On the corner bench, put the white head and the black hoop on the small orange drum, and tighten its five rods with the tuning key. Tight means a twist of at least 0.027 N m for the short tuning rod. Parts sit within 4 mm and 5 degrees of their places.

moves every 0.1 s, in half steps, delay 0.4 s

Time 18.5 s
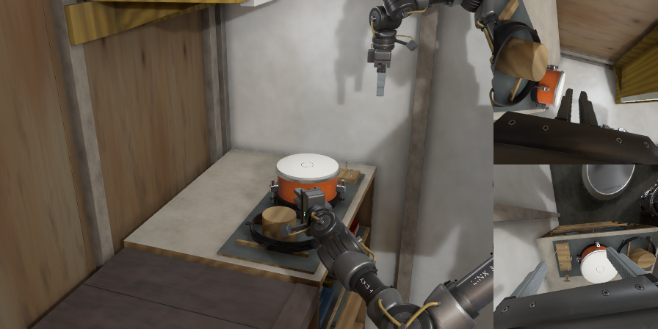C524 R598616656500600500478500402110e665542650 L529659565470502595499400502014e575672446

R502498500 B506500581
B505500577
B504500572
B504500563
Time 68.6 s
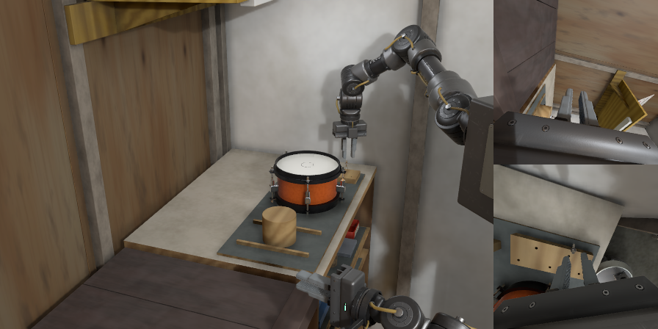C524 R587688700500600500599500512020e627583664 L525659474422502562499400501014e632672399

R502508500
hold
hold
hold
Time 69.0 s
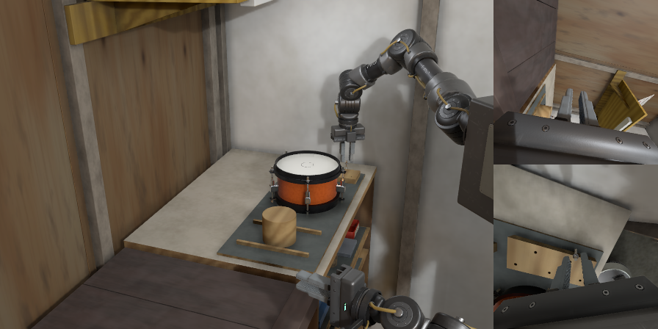C524 R585693701501600500599499515020e624587665 L525659474422502562498400501014e632672399

R500500500500500500480
hold
hold
hold
hold
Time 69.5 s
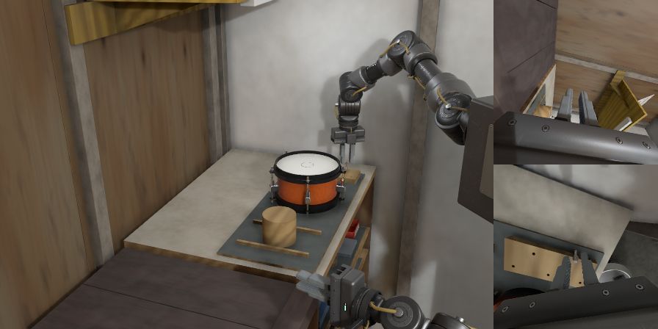C524 R586694701500600500599500515020e624587665 L525659474422502562499400501014e632672399

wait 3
R500486500
R500468500
R500440498
R497420492500502500500
R480410472500514500500
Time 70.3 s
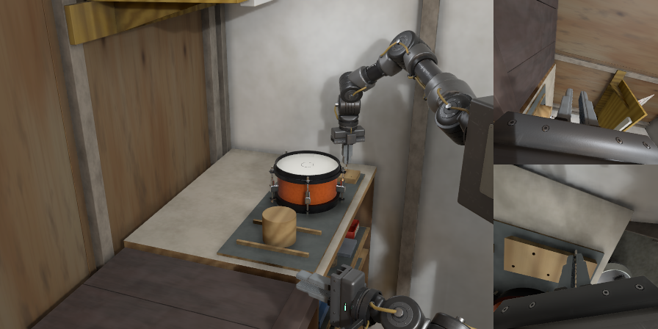C524 R586694701500600500599500515004e624587665 L525659474422502562499400501014e632672399

R464410452500528500500
R452414438500542500500
R449416432498548500500
R447422430498552500500
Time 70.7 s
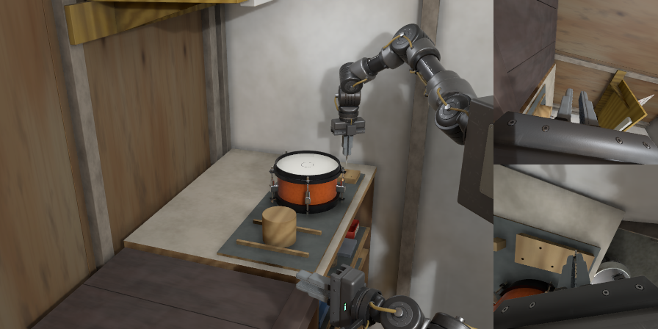C524 R585684701500600500599500515004e626581664 L525659474422502562499400501014e632672399

R447432430498550500500
R447462430500542500500e474486489
R452494438500530500500e469496494
R466516458498516500500e476506499
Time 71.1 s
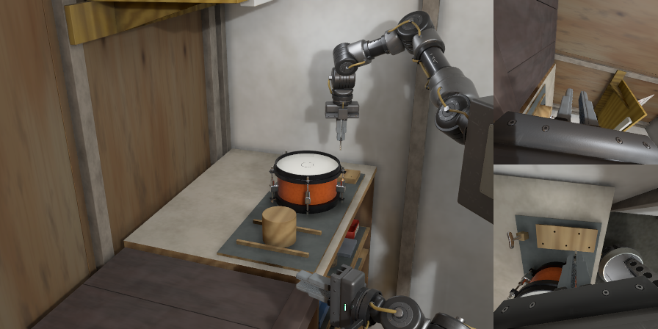C524 R576666690500600501599500489004e627572660 L525659474422502562499400501014e632672399

R486522482498506500500
hold
R502504502
hold
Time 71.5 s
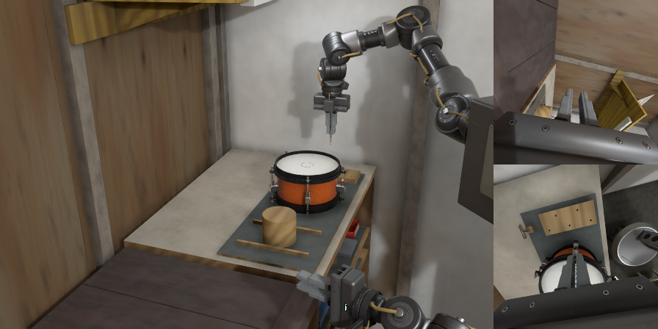C524 R566657676500600501592500460004e623569658 L525659474422502562499400501014e632672399

hold
hold
hold
hold
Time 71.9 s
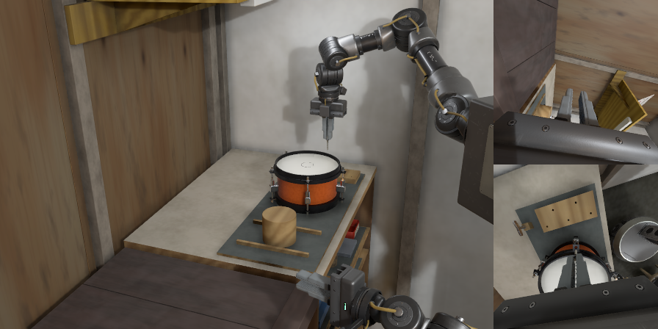C524 R564660674500600500591500458004e621570658 L525659474422502562499400501014e632672399

R500516498
R500530498
R500532498
R500526500
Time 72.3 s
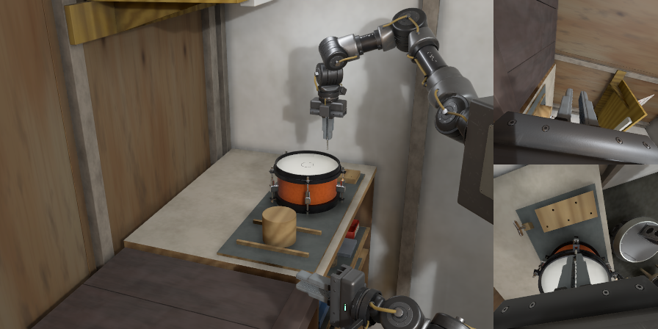C524 R564660674500600500591500458004e621570658 L525659474422502562499400501014e632672399

R500530500
R500538498
R500538498
R500528500500502500500
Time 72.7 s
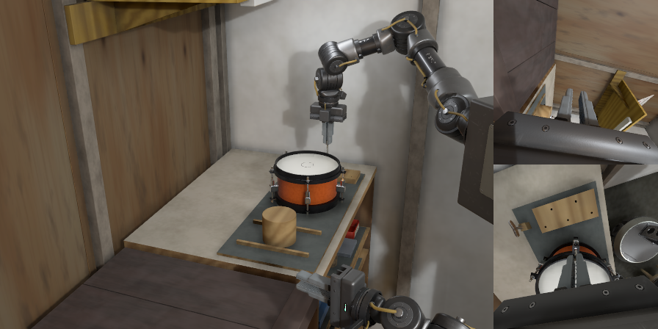C524 R564664673501600500591500458004e620573659 L525659474422502562498400501014e632672399

R500516500500520500500
R500506500500544500500
R500504500500564500500
R500504500500570500500
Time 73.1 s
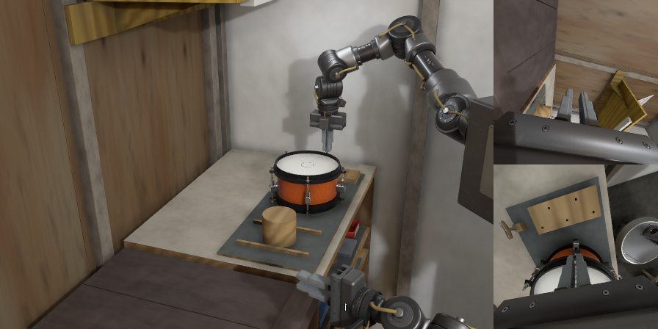C524 R564671673500600500591500458004e619576661 L525659474422502562499400501014e632672399

R500500500500554500500
R500496500500528500500
R500496500500510500500
hold
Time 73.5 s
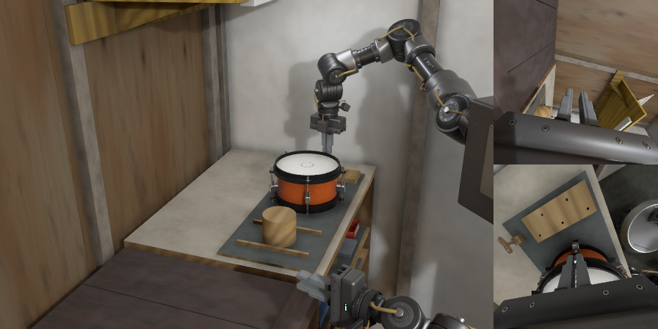C524 R564673673500600500576500435004e619579662 L525659474422502562499400501014e632672399

hold
R500496500500500500512
hold
hold
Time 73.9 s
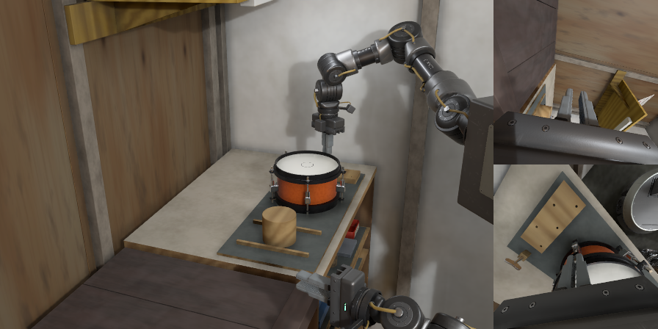C524 R564673673500600500558500418004e620580662 L525659474422502562498400501014e632672399

hold
R502496498
R500478500500498500500
R495460507500494500500
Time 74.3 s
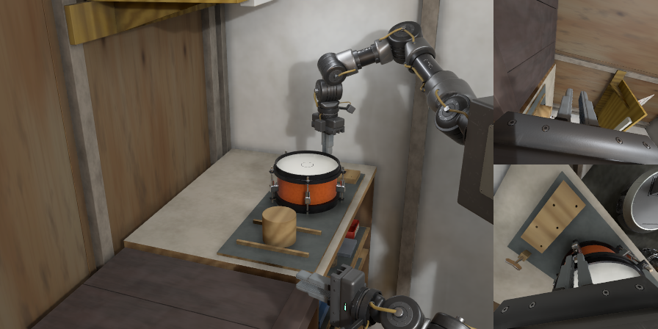C524 R564673673500600500558500418015e620580662 L525659474422502562499400501014e632672399

R474462534502486500500
R452476563500478500500
R436492581500470498500
R430500586500468500500
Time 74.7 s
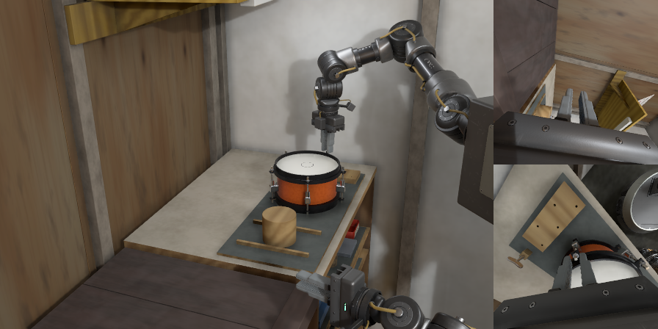C524 R564670674500600500558500419016e620579662 L525659474422502562499400501014e632672399

R443504572500472500500
R459502556502478502500
R466498547502480502500
R465498545502482502500
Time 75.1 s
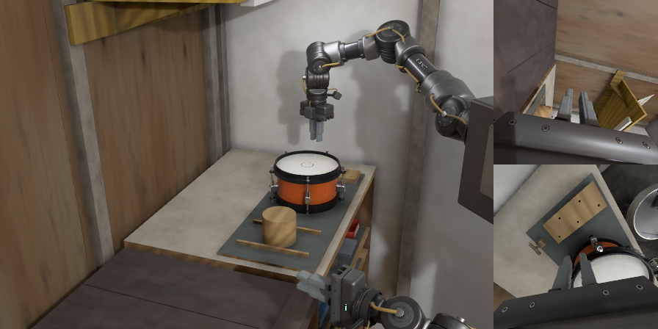C524 R554665686501600500571499430016e610579660 L525659474421502562499400501014e632672399

R460510550502480500500e427532467
R457526554500474502500e434552472
R465546545500472500500e454564486
R483572526500474500500
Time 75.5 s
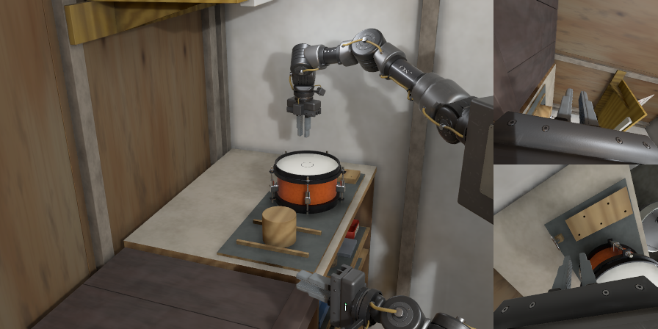C524 R545665698500600500581500442016e592583654 L525659474422502562499400501014e632672399

R495578511500482502500
R500556502
R500526500
R500508498
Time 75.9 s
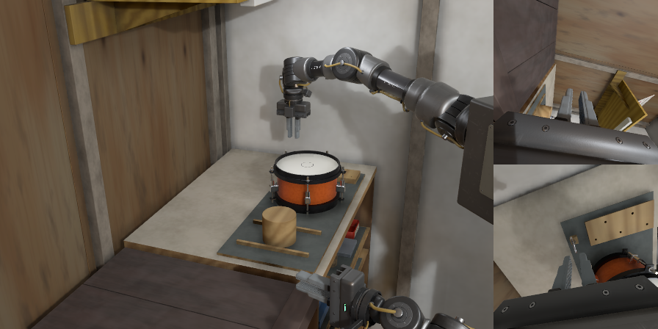C524 R537672707501600500590499457016e579593649 L525659474422502562498400501014e632672399

hold
R500500500
hold
hold
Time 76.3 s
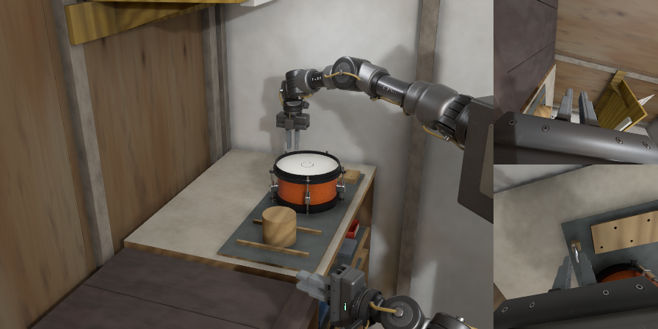C524 R537682708500600500593500462016e578600650 L525659474422502562499400501014e632672399

hold
R502512500500498498500
R502526500500496498500
R502530502
R500526502
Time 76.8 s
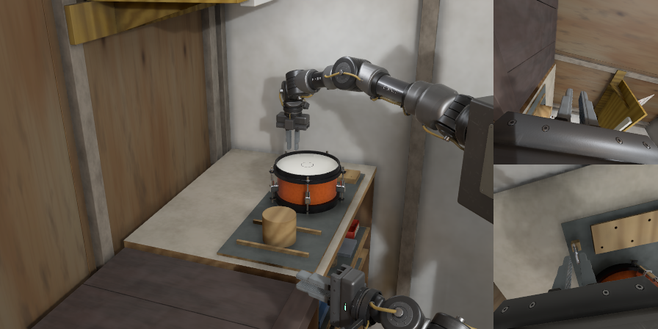C524 R537682708500600500593500462016e579600650 L525659474422502562499400501014e632672399

R500516500
hold
hold
R500500500
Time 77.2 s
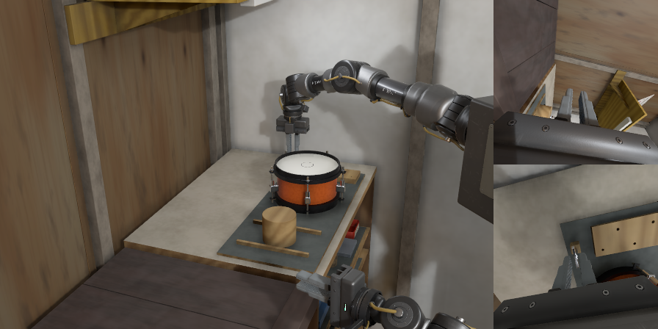C524 R537686708501600500593499464016e578603650 L525659474422502562498400501014e632672399

R500500500502500500484
hold
hold
hold
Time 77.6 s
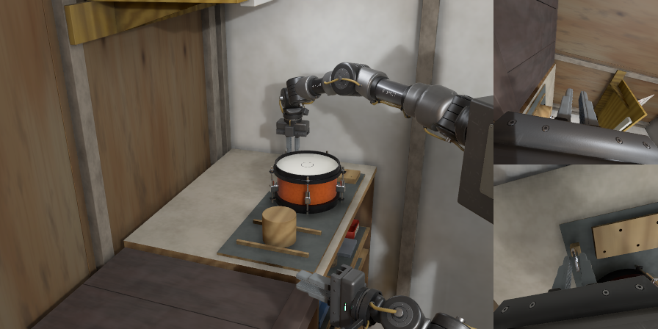C524 R537688708501600500593499464016e578604650 L525659474422502562499400501014e632672399

hold
hold
hold
hold
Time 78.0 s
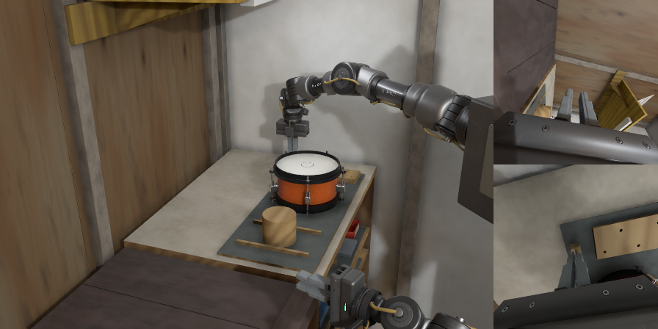C524 R537688708501600501593499464004e578604650 L525659474422502562499400501014e632672399

R500492500
R500484500
R500474500
R500466500
R502454500500508500500
R500442498500518500500
R500418498500532500500
R499398496500542500500
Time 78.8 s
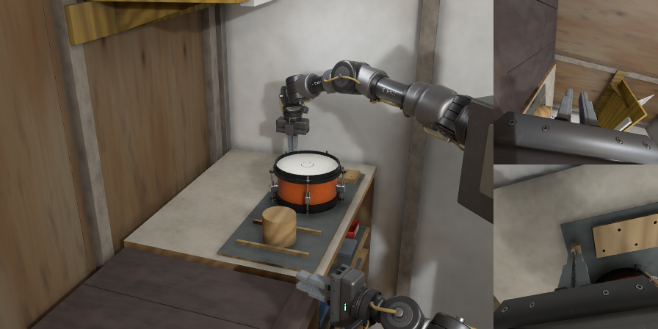C524 R537685708501600500593500464004e578602650 L525659474422502562499400501014e632672399

R498398482500550500500
R493416465500556500500
R484446438498558500500
R479472414498558498500
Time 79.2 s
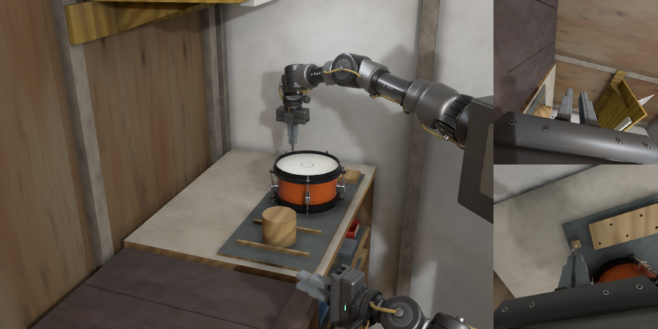C524 R537674708500600501588500453004e578596649 L525659474422502562499400501014e632672399

R477490398498554498500
R476496394500550498500
R480502408500538498500e529470506
R483506432500526500500e518476502
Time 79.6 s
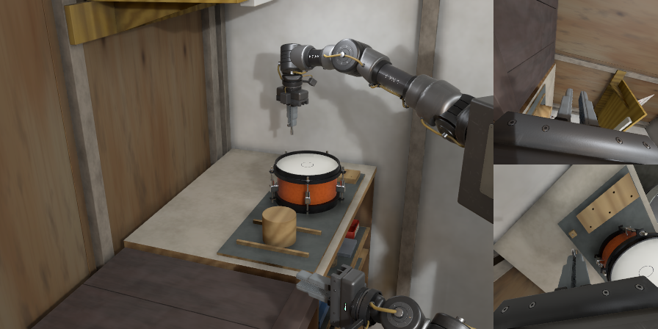C524 R536657701499600500565501424004e577585645 L525659474422502562499400501014e632672399

R489508459498514500500e510486499
R493508481
R499506494
hold
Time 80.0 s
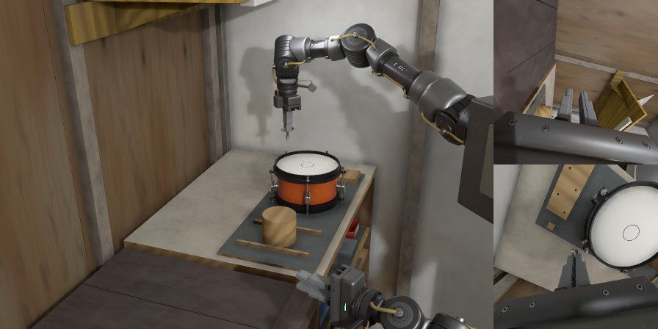C524 R531655682501600501535500406004e583577646 L525659474422502562499400501014e632672399

hold
hold
hold
R500514500
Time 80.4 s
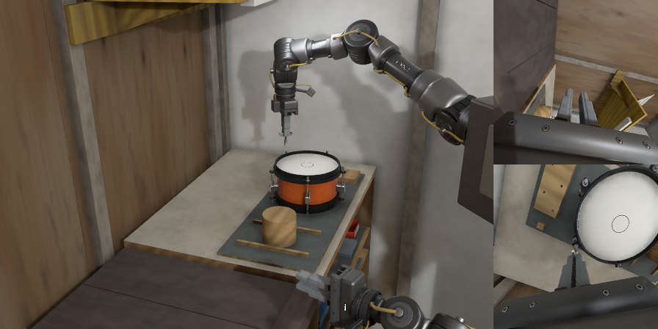C524 R529657676501600500529500404004e584576646 L525659474422502562499400501014e632672399

R502528500500500502500
R502528500
R500518500
R500512500
R502510498
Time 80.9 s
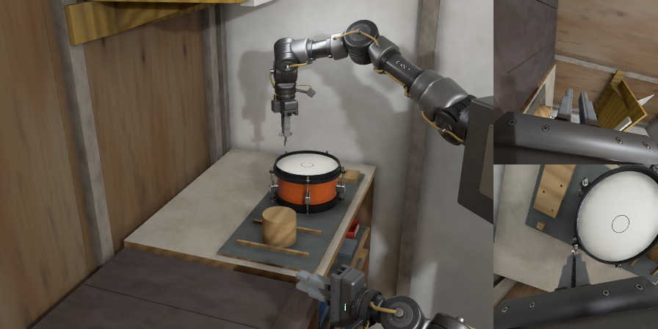C524 R529658676501600500529500404004e584576646 L525659474422502562499400501014e632672399

R500506500
hold
hold
hold
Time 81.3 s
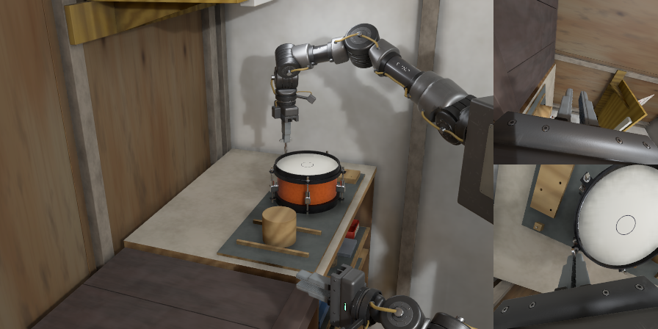C524 R530663676500600500529500404004e585579648 L525659474422502562499400501014e632672399

hold
hold
R500504500
R500508500500500500540
R500508500500500500540
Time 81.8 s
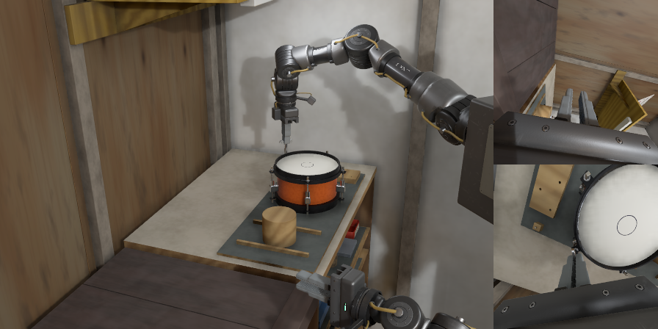C524 R530663676500600500529500404004e585579648 L525659474422502562499400501014e632672399

R500502500500500500540
R500500500500500500530
R502498500
hold
R504500499500498500500
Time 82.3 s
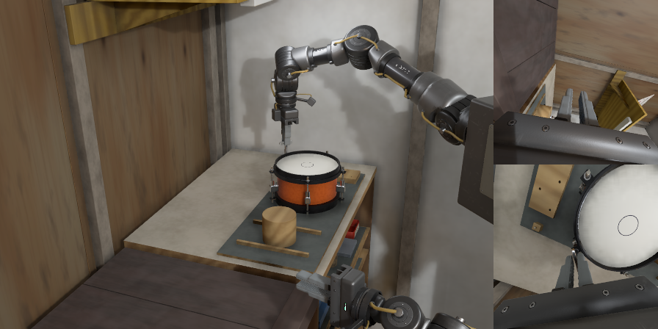C524 R529665676500600500529500404016e585580649 L525659474422502562499400501014e632672399

R525502491502488500500
R546502480502478500500
R548500468500472500500
R533500457500472500500
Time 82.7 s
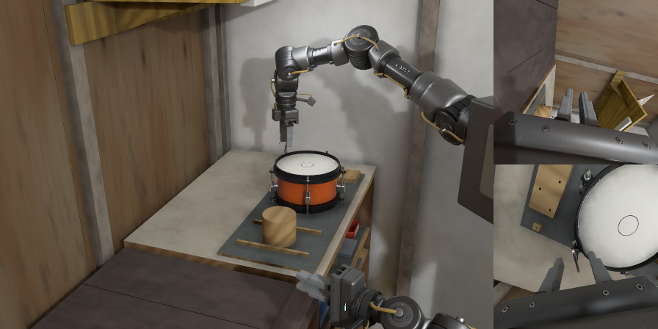C524 R530664676500600500529500404046e585580649 L525659474422502562499400501014e632672399

R504500455500472500500
R479500462500470500500
R461500483500470498500
R458502503500472498500
